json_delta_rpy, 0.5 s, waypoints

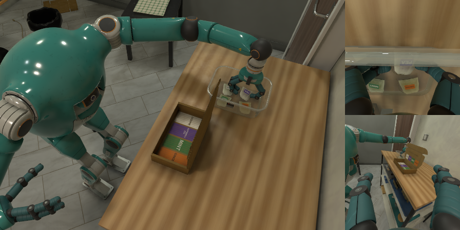R 328 -346 176, 38 92 -7, 90 -34 28, 126, tips 0 -75 146, 12 74 147, -12 74 147. L 656 338 2, -1 0 -100, 100 6 -1, 45, tips 0 32 129, 12 -31 130, -12 -31 130. Base. Camera 717 -402 818, -27 51 -82, 88 47 1

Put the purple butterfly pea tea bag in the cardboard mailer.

{"right": {"position": {"x": 0.3, "y": 0.1, "z": 0.0}}, "left": {"position": {"x": 0.0, "y": 0.0, "z": -1.9}, "grip": 0.23, "thumb": {"thumb_x": 0.0, "thumb_y": -6.0, "thumb_z": 0.0}, "index": {"index_x": 0.0, "index_y": 9.7, "index_z": -0.1}, "middle": {"middle_x": 0.0, "middle_y": 9.7, "middle_z": -0.1}}, "base": {"forward": -0.1, "left": -0.2, "turn_left": 0.0}}
